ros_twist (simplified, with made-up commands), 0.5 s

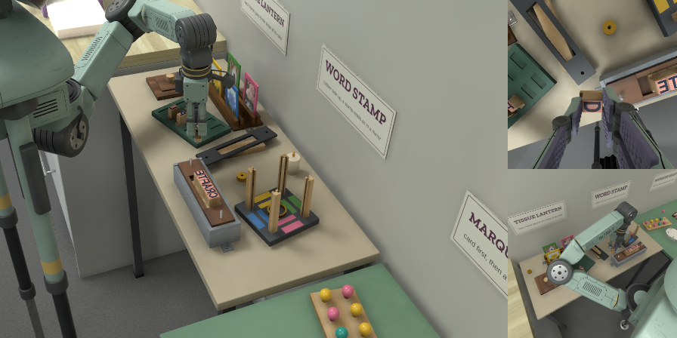R 492 -180 147, 5 5 -100, -63 -77 -7, 24. Base. Camera -216 -1160 990, 53 57 -63, 76 -64 5

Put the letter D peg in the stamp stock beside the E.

twist: {linear: {x: -0.059, y: -0.075, z: -0.007}, angular: {x: 0.03, y: -0.04, z: -1.65}}
gripper: {position: 0.018}
cmd_vel: {linear: {x: 0.000, y: 0.000}, angular: {z: 0.000}}
